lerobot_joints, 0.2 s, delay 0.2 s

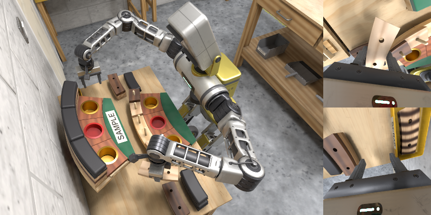R joints 116 52 -114 86 -75 86 -57, 498 -311 98, 4 0 -100, 100 -4 4, 69. L joints 128 63 -109 107 -70 99 7, 395 298 167, 0 0 -100, -59 -81 0, 54. Torso joints 281. Base. Camera 527 608 1052, -25 -53 -81, -90 43 0
{"right_j1.pos": 115.6, "right_j2.pos": 51.5, "right_j3.pos": -114.0, "right_j4.pos": 86.4, "right_j5.pos": -75.5, "right_j6.pos": 85.7, "right_j7.pos": -56.6, "right_grip.pos": 63, "left_j1.pos": 127.7, "left_j2.pos": 62.7, "left_j3.pos": -109.3, "left_j4.pos": 106.9, "left_j5.pos": -69.6, "left_j6.pos": 99.2, "left_j7.pos": 7.2, "left_grip.pos": 49, "t1.pos": 280.9, "forward.pos": 0.0, "left.pos": 0.0, "turn_left.pos": 0.0}

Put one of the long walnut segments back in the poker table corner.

{"right_j1.pos": 118.9, "right_j2.pos": 58.8, "right_j3.pos": -114.2, "right_j4.pos": 100.0, "right_j5.pos": -75.7, "right_j6.pos": 88.0, "right_j7.pos": -51.0, "right_grip.pos": 63, "left_j1.pos": 124.7, "left_j2.pos": 52.2, "left_j3.pos": -101.7, "left_j4.pos": 113.0, "left_j5.pos": -63.9, "left_j6.pos": 96.5, "left_j7.pos": -13.7, "left_grip.pos": 39, "t1.pos": 280.5, "forward.pos": -0.1, "left.pos": -0.1, "turn_left.pos": 0.0}
